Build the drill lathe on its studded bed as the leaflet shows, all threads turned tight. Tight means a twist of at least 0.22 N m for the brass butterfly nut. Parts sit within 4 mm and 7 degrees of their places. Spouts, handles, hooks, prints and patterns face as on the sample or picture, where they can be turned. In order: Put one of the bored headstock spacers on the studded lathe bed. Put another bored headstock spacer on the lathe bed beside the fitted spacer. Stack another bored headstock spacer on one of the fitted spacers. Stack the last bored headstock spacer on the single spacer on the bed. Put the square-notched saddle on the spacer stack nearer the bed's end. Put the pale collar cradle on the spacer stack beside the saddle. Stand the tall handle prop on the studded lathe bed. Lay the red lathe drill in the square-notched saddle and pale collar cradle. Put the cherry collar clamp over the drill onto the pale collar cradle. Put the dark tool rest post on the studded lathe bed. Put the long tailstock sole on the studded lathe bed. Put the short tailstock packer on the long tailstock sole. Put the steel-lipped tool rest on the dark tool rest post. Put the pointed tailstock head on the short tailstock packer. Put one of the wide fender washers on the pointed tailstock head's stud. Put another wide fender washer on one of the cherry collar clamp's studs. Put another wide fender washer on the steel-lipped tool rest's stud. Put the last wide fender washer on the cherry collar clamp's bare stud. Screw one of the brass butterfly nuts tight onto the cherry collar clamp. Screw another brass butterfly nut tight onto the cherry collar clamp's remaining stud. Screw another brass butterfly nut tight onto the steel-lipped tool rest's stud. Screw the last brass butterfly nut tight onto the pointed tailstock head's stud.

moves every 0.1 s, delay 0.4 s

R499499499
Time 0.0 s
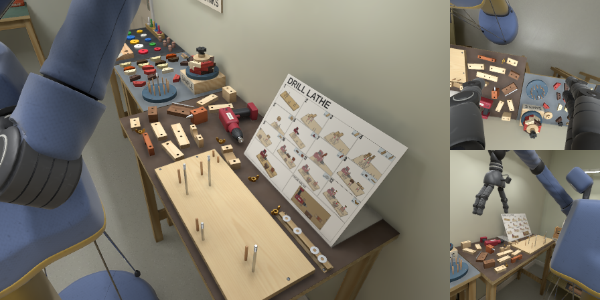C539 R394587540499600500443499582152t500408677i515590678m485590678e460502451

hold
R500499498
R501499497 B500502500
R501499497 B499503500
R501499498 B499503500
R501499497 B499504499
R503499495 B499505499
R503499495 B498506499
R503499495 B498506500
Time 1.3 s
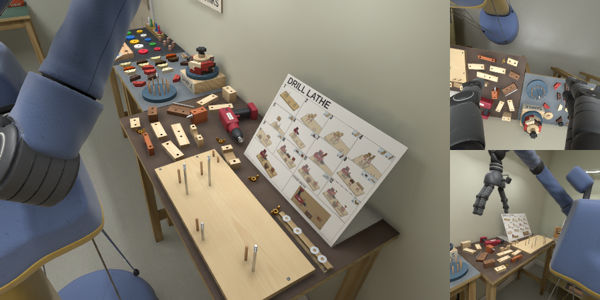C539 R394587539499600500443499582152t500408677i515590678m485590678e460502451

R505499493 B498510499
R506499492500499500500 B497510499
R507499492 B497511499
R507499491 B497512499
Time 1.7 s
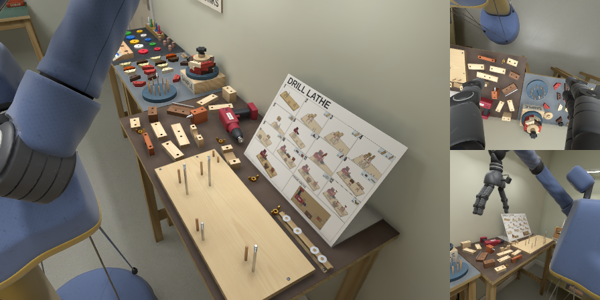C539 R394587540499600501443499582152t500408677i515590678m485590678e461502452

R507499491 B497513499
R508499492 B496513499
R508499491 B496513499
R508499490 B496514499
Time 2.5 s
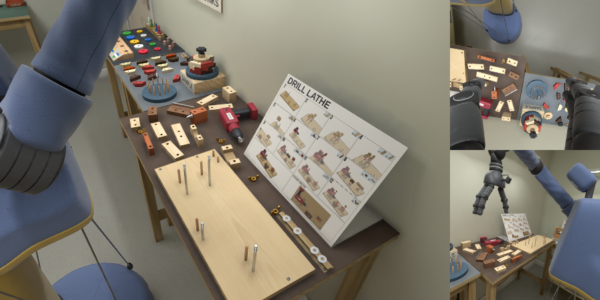C539 R394587539499600501443499582152t500408677i515590678m485590678e462503452

R509498489 B496516498
R510499490 B496516498
R510499489 B496517499
R511499489 B496517499
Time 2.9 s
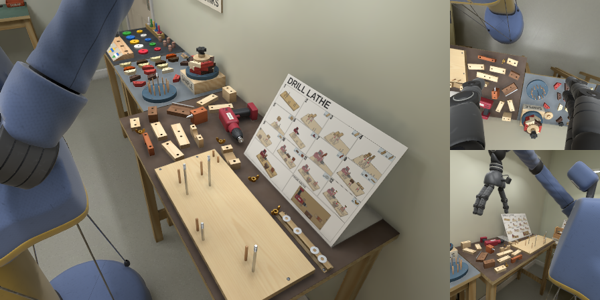C539 R394587539499600501443499582152t500408677i515590678m485590678e462502452

R510500489 B495517498
R510499489e509498488 B495517498
R510499488 B495518499
R510499488500499499500 B496518499
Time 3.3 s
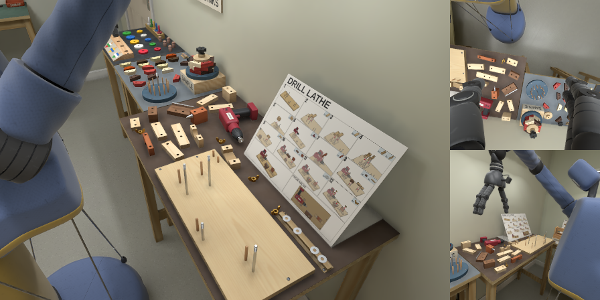C539 R394587539499600501443499582152t500408677i515590678m485590678e462502452

R511500489 B496518498
R512499489 B496518498
R511499489499500500500 B495518499
R510499489 B495517499
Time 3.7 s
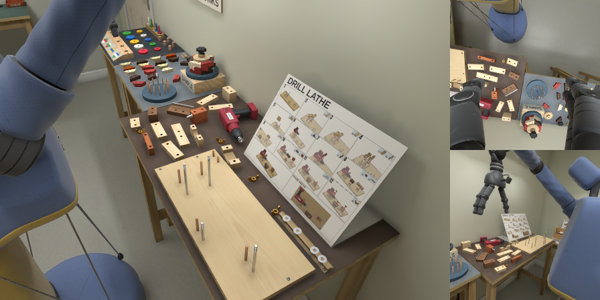C539 R394587539499600501443499582152t500408677i515590678m485590678e460502451

R509500489e510500487 B495517498
R511499488500499500500e510499486 B496517498
R511499489e510500486 B496518498
R511500490 B495517499
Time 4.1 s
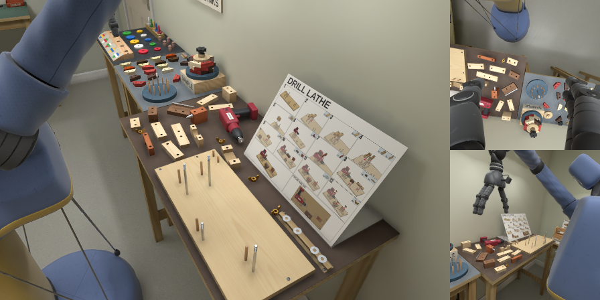C539 R394587540499600501443499582152t500408677i515590678m485590678e459502451

R510499490 B495517499
R509498489 B496517499
R509499489 B496516498
R510500491 B496516498
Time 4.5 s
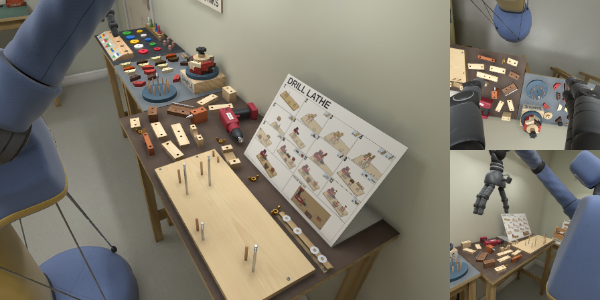C539 R394587539499600501443499582152t500408677i515590678m485590678e458502449

R509499491e506499488 B496516499
R508499491500499500500e505498487 B496515499
R507499491 B496514499
R508499490 B496514498
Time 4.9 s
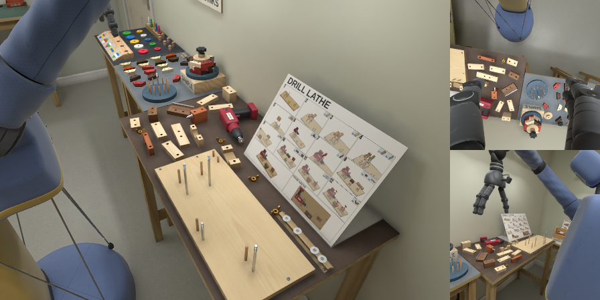C539 R394587539499600501443499582152t500408677i515590678m485590678e456503448

R509499491 B496514498
R508499492 B497514499
R506499493 B497513499
R506499493e503499491 B497512499
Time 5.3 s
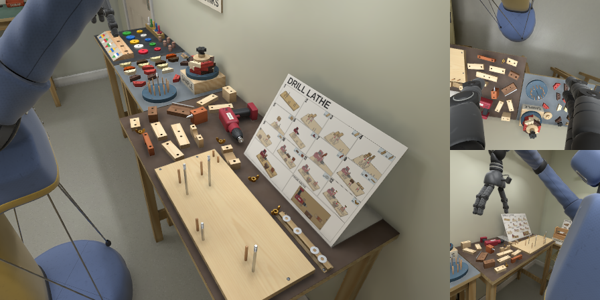C539 R394587539499600501442499582152t500408677i515590678m485590678e454502447

R506500493e503498490 B497511499
R506499492 B497511499
R505499494 B497510499
R505499495 B498510499
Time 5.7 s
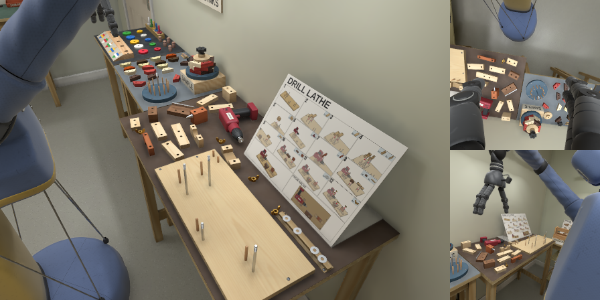C539 R394587540499600501443499582152t500408677i515590678m485590678e452503446

R504499495 B498509499
R504499495499499500500 B498508499
R503499495 B498507500
R503499496 B498507500
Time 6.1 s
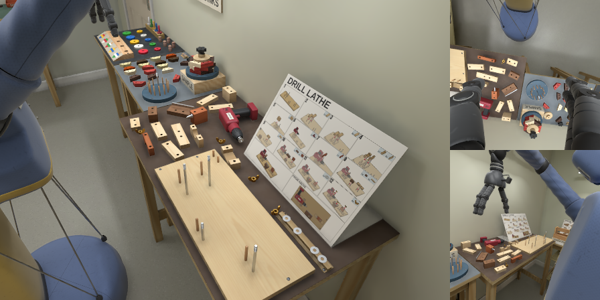C539 R394587539499600501443499582152t500408677i515590678m485590678e451502445

R502499497 B498506500
R501499497 B499505499
R501499497 B499504499
R501499498 B499504500
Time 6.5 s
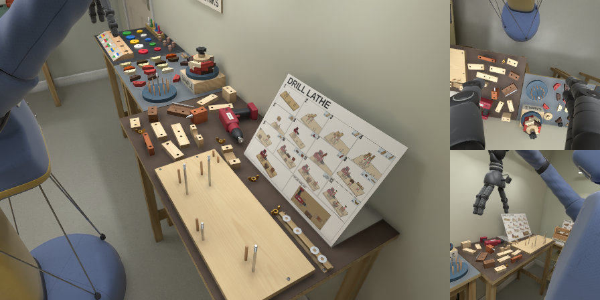C539 R394587539499600500442499582152t500408677i515590678m485590678e449503445

R500499499e500499496 B499503500
R499499500 B499502500
hold
hold
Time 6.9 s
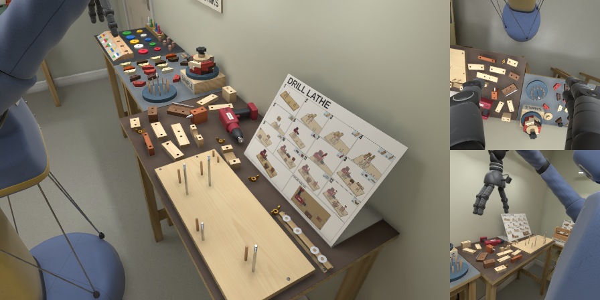C539 R394587539499600500443499582152t500408677i515590678m485590678e449503444

hold
hold
hold
hold
